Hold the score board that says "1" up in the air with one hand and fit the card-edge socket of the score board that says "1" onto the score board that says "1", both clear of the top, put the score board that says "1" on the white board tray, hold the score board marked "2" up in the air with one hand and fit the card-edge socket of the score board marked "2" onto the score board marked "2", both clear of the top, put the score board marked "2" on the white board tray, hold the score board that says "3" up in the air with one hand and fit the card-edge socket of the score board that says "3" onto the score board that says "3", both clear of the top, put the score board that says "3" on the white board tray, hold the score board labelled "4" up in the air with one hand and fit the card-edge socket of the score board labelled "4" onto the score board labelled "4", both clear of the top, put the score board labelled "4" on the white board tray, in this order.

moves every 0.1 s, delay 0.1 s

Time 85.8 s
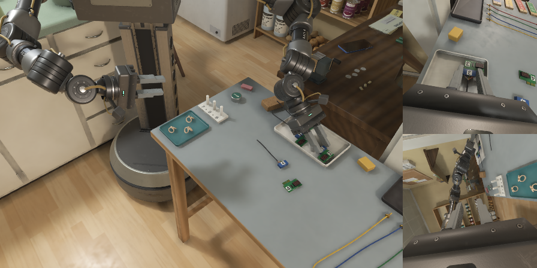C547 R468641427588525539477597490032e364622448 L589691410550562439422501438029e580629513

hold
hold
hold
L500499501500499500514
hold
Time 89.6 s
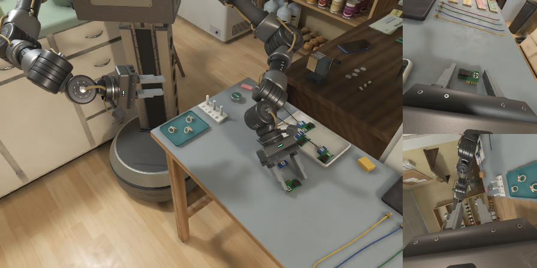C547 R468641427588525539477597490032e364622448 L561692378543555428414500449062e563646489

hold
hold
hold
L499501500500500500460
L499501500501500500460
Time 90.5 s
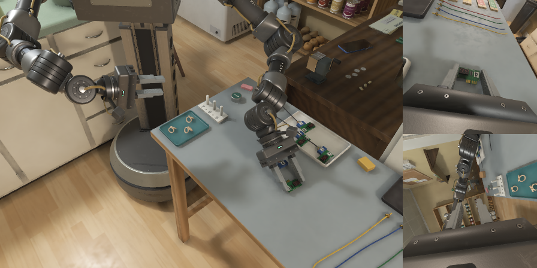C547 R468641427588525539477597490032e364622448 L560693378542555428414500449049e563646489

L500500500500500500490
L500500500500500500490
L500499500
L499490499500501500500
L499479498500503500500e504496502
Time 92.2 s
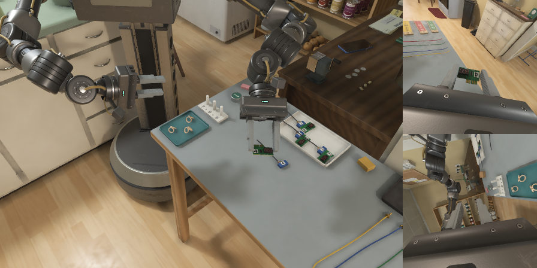C547 R468641427588525540477597490032e364622448 L530649376493548412400495505049e570632486

L459489537497520501500
L460492538497520501500
L462494538497520502500
L463496538497520502500e510491521
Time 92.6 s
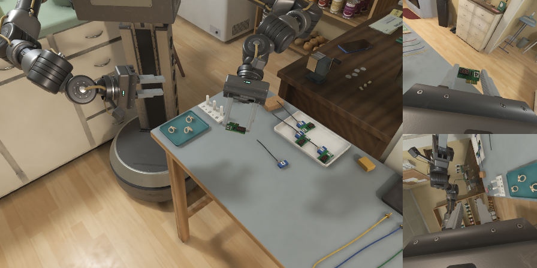C547 R468641427588525540477597490032e364622448 L514644390469544416405495532049e576627495

L464496538497521502500e509491520
L465497538497520501500
L466498537497520501500
L467498537497520502500
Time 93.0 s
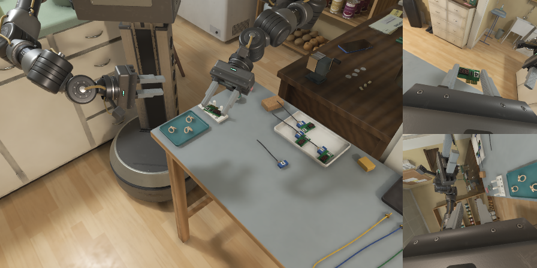C547 R468641427588525539477597490032e364622448 L499643407444540427419495559049e581622503

L468499536497520502500
L468499535496520501500
L467499534496520501500
L468499531497520502500
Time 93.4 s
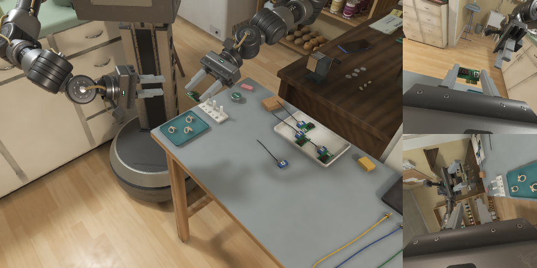C547 R468641427588525539477597490032e364622448 L486642422426535443438498579049e581621506

L469499526498518502500
L473498518498515501500
L478497508498511500500
L483497502499507500500
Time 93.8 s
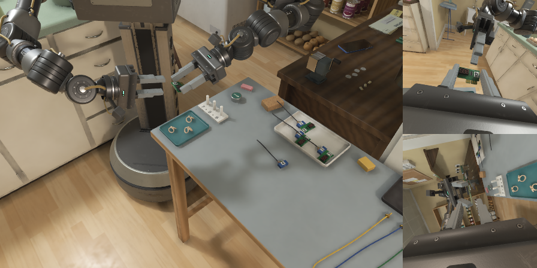C547 R468641427588525539477597490032e364622448 L476642429415533458455499589049e580625503

L490497499
hold
hold
hold
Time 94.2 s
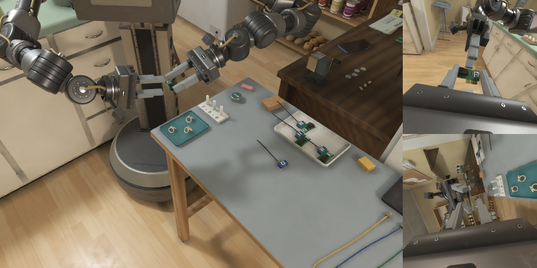C547 R468641427588525539477597490032e364622448 L472641429414532461459500591049e577628499

L497499498
L493498497499500500500
L489496495
L488496495499500500500
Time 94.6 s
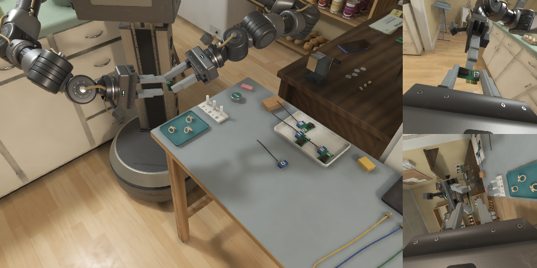C547 R468641427588525539477597490032e364622448 L471641429414532461459500591049e576630498

L488496495
L491497496
L494498498
hold
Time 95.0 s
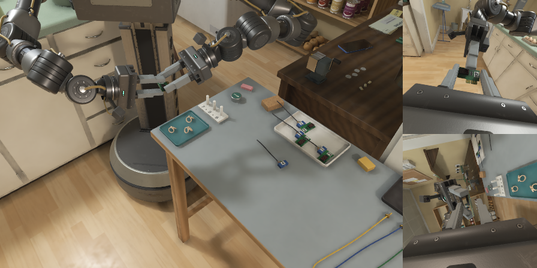C547 R468641427588525539477597490032e364622448 L467639427414532461459501591049e573633493

hold
hold
R500500500500500500468
hold
hold
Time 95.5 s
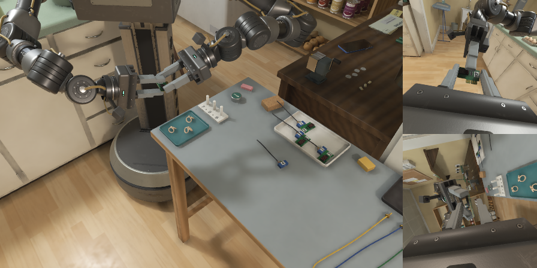C547 R468641427588525539477597490026e364622448 L466639427414532461459501591049e572633493

hold
hold
hold
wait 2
L500500500500500500521
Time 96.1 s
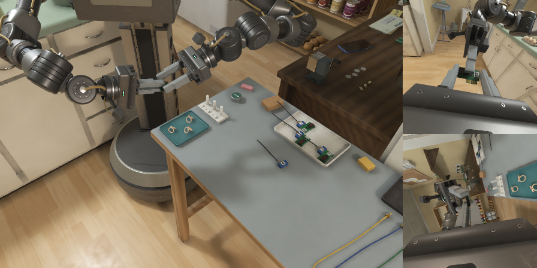C547 R468641427588525539477597490006e364622448 L466639427414532461459501591049e572633493

hold
hold
hold
L505501502
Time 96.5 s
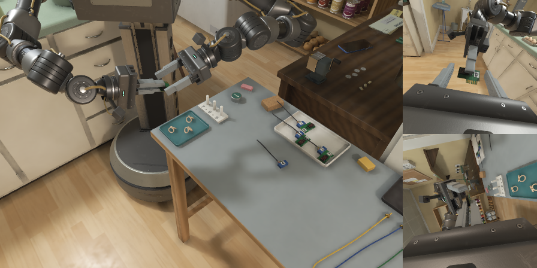C547 R468641427588525539477597490006e364622448 L466639427414532461459501591070e572633493

L513503506
L523507505500497499500
L531510499501491499500
L535513487503485499500
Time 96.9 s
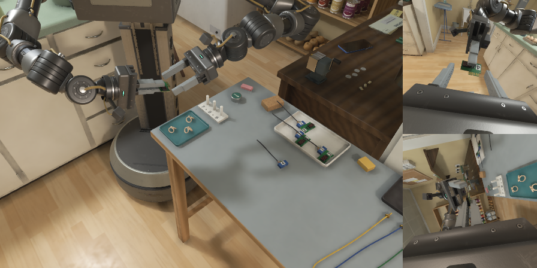C547 R468641427588525539477597490006e364622448 L473641428415533458456501590070e576630498

L536515476503482499500
R499500500 L536516468504480499500
L535516465504479499500
L535515464504479499500
